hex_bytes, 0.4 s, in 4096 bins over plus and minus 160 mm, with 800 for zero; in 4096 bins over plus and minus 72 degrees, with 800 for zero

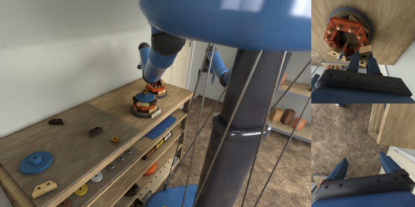R 405 514 1283, 0 100 0, -96 0 28, 94. L -14 493 1274, 21 95 23, -71 -1 70, 25. Base. Camera 613, 3 49 87, 100 -5 0

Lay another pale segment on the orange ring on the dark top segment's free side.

8008008008008008000008017F280E7FE807801FFF800800800
